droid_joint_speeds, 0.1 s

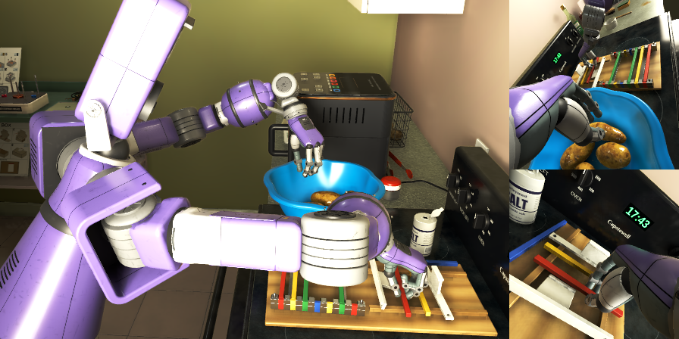R joints 129 56 -121 103 50 -68 97, 573 -323 33, 5 -4 -100, 81 -58 6, 5, tips 15 36 124, 24 57 125, 7 56 125, -10 41 63. L joints 107 21 -55 61 96 -90 -49, 591 53 171, 0 0 -100, -4 100 0, 17, tips 15 -31 125, 24 -63 126, 6 -63 126, -10 -40 66. Torso joints 440. Base. Camera -136 -852 693, 49 77 -41, 84 -54 0

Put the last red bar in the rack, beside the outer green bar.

[0.00, 0.00, 0.00, 0.00, 0.00, 0.00, 0.00, 1.00, 0.000, 0.000, 0.000, -0.004, -0.010, -0.001, -0.003, -0.014, -0.007, 0.000, 0.000, -0.013, 0.00, 0.00, 0.00, 0.00, 0.00, 0.00, 0.00, 0.82, 0.000, 0.000, 0.000, 0.000, 0.000, 0.000, 0.000, 0.000, 0.000, 0.000, 0.000, 0.000, 0.000, 0.000, 0.000, 0.00]
